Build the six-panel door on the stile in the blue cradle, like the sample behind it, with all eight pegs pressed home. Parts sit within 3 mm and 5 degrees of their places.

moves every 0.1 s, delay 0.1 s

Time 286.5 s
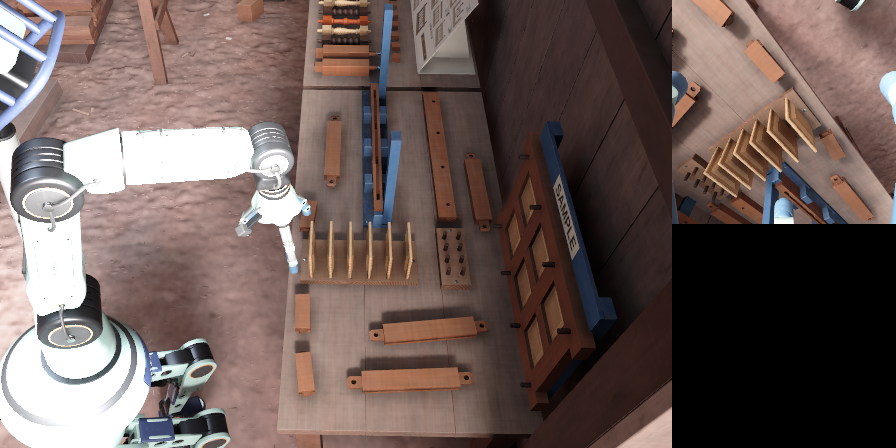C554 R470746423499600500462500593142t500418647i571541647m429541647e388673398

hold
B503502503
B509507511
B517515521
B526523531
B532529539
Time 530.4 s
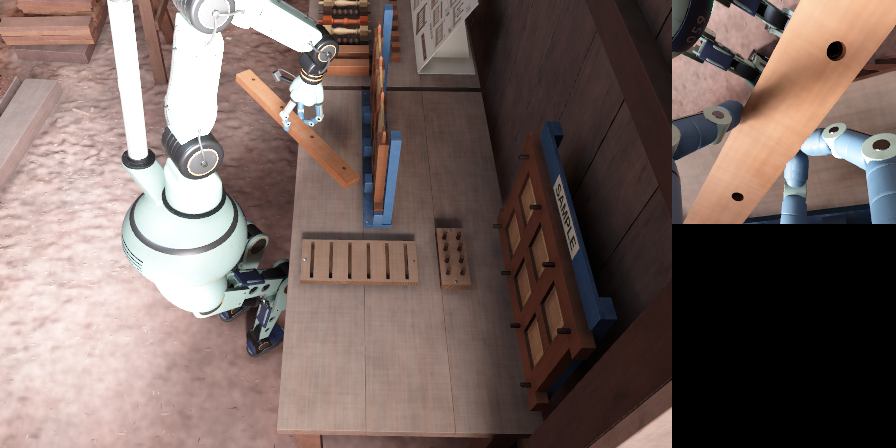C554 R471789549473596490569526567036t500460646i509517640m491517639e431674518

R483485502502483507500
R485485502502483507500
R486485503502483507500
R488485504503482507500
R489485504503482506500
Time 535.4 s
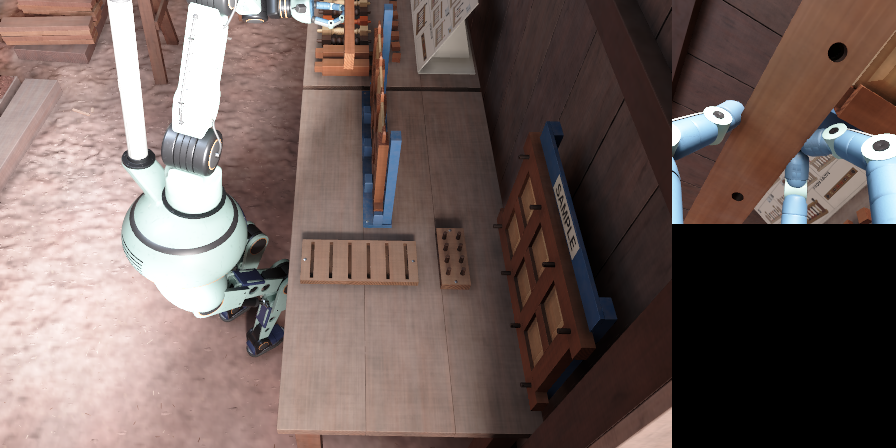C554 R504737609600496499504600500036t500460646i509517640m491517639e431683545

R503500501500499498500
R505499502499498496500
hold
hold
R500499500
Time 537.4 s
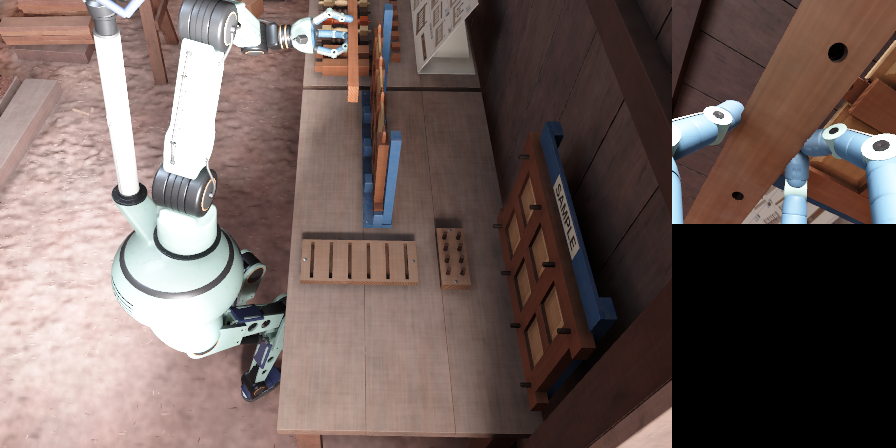C554 R506737576600492501508600499036t500460646i509517640m491517639e432684514

B474467500
B476470500
B479473500
B482477500
B486483500
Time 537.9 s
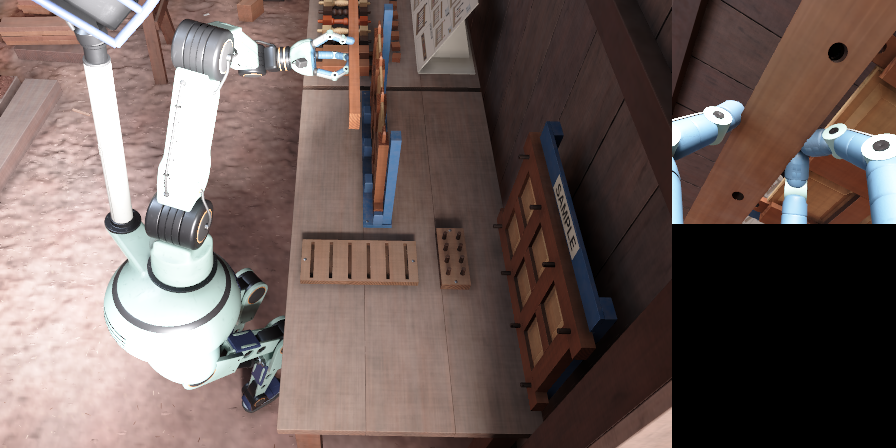C554 R507737554600492501508600499036t500460646i509517640m491517639e433684492

B490488500
B495494500
hold
hold
hold
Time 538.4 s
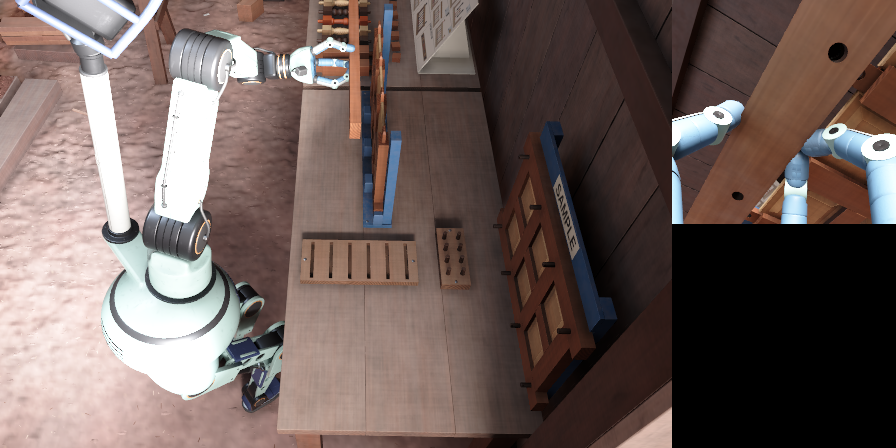C554 R507737549600492501508600499036t500460646i509517640m491517639e433684484

hold
hold
hold
hold
R510499500
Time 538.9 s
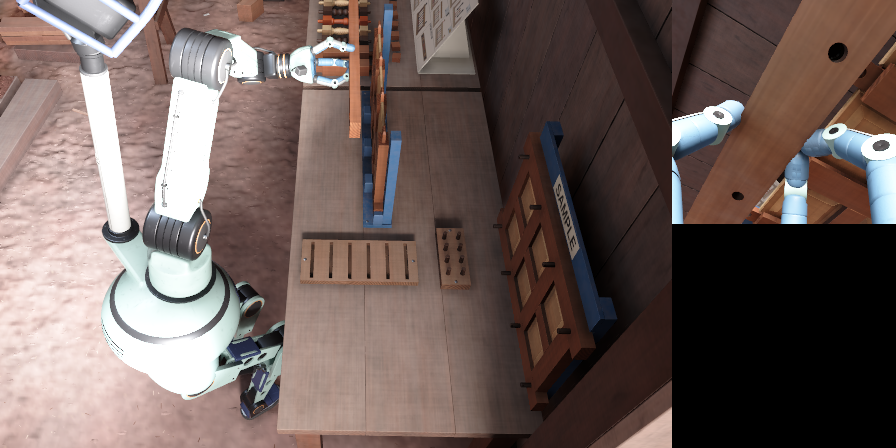C554 R507737549600492501508600499036t500460646i509517640m491517639e433684485

R521499500
R527500499
R528499499
R522499500500500499500
R515500500
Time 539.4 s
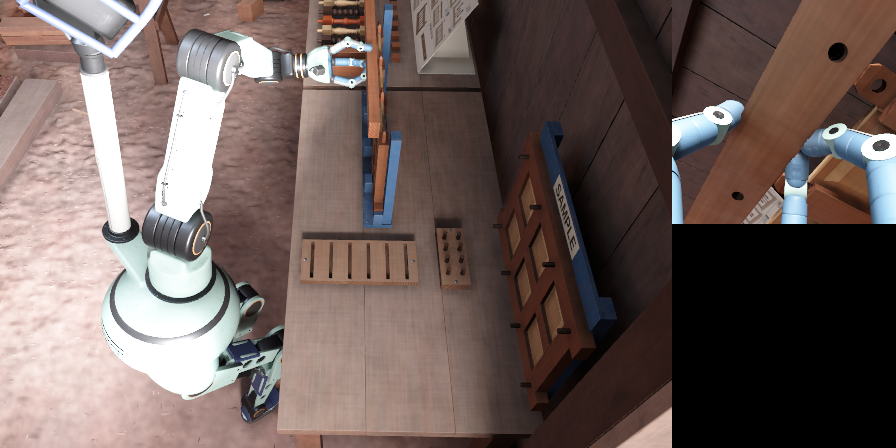C554 R519737549600492500508600499036t500460646i509517640m491517639e437685485

R507499500
hold
hold
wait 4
R500500501
hold
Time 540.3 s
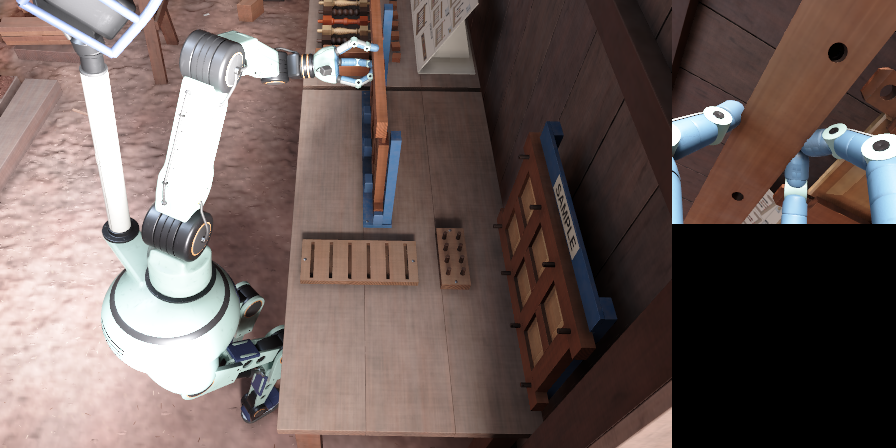C554 R521737549600492500508600499036t500460646i509517640m491517639e438686485

hold
R500499499
hold
R502501500
R507506501500501499500
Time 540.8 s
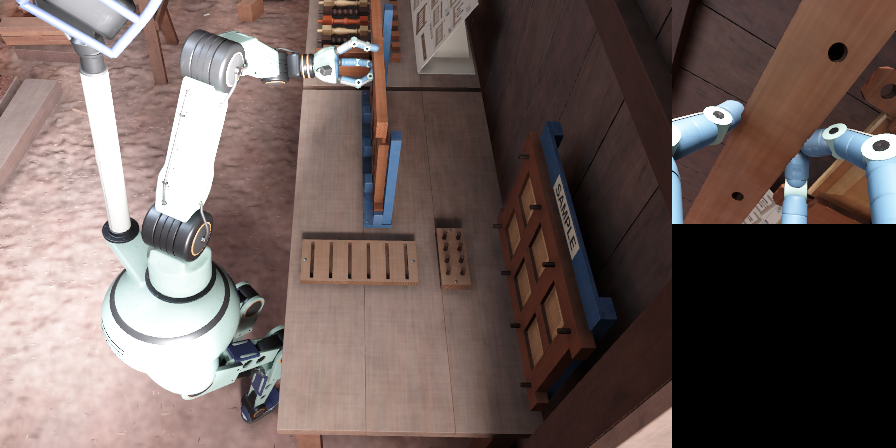C554 R521737549600492500508600499036t500460646i509517640m491517639e438686486

R509508502500501498500
R507507502
R503503501499500499500
R501501500
hold
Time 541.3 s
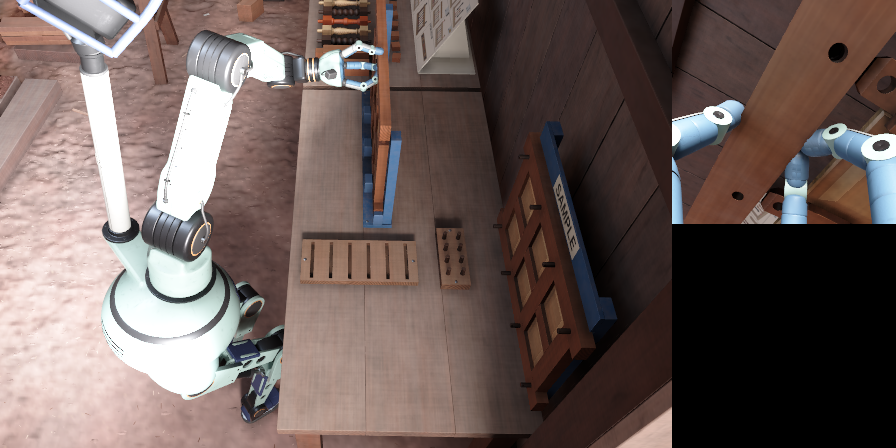C554 R525740550599490499510599498036t500460646i509517640m491517639e440689489

hold
hold
R499501500
R499503500
R500504500
R500504499
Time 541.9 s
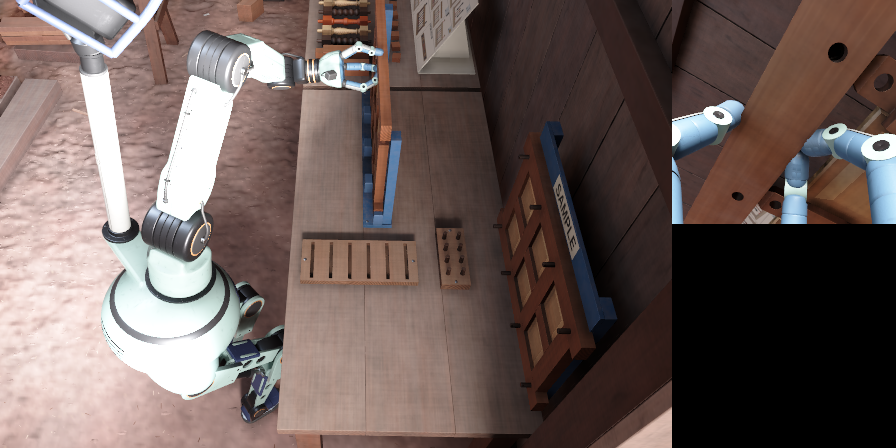C554 R525741550599490500510599498036t500460646i509517640m491517639e441689489

R501503498
R501501498
R499500499
R497500500i490480490m511481490
R499500502
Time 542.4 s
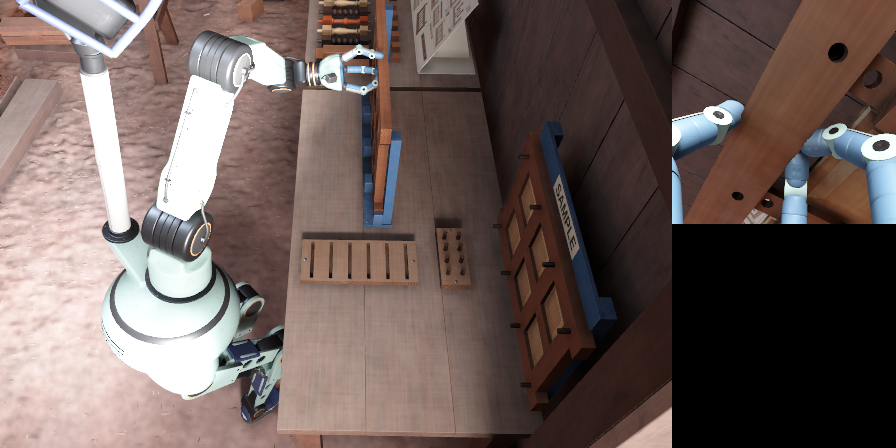C554 R525743550599490500510599498036t500460646i509517640m491517639e441690490

R502501503
R501501502
R498500500
R499500498i489482490m511482491
R502500497
